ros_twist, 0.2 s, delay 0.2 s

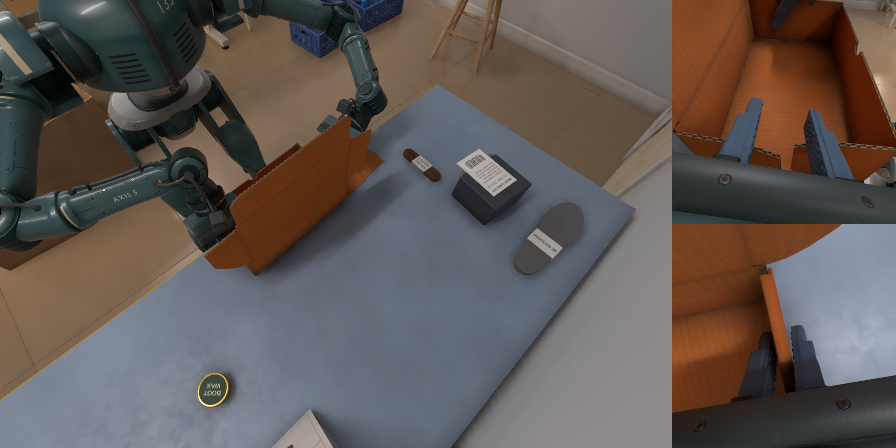R 517 -126 821, 47 -10 -88, 4 -99 14, 15. L 476 134 850, 9 -92 -38, -99 -3 -16, 39. Base. Camera 874 -157 1476, -36 31 -88, 67 74 -1

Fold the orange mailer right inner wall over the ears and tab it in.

right_twist: {linear: {x: -0.002, y: -0.005, z: 0.006}, angular: {x: 0.39, y: 0.00, z: 0.01}}
right_gripper: {position: 0.000}
left_twist: {linear: {x: 0.000, y: 0.000, z: 0.000}, angular: {x: 0.00, y: 0.00, z: 0.00}}
left_gripper: {position: 0.039}
cmd_vel: {linear: {x: 0.000, y: 0.000}, angular: {z: 0.00}}
